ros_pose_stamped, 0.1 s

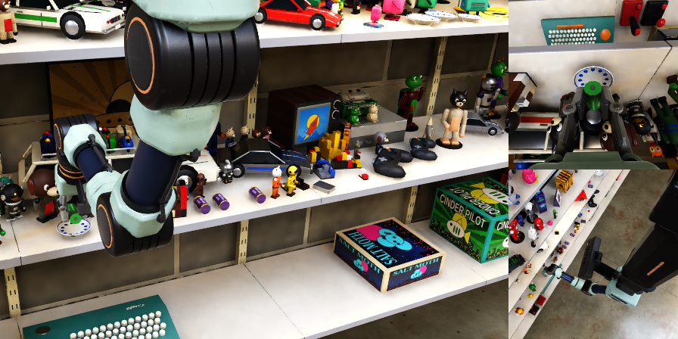R 579 37 57, 38 1 -92, -2 100 0, 25. Base. Camera -589 227 713, 80 -42 -42, -44 -89 6
pose: {position: {x: 0.5789, y: 0.0367, z: 0.0570}, orientation: {x: -0.008, y: 0.981, z: 0.001, w: 0.194}}
gripper: {position: 0.0247}
base: {forward: 0.0000, left: 0.0000, turn_left: 0.000}

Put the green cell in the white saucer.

pose: {position: {x: 0.5789, y: 0.0367, z: 0.0530}, orientation: {x: -0.008, y: 0.981, z: 0.001, w: 0.194}}
gripper: {position: 0.0127}
base: {forward: 0.0000, left: -0.0001, turn_left: 0.000}
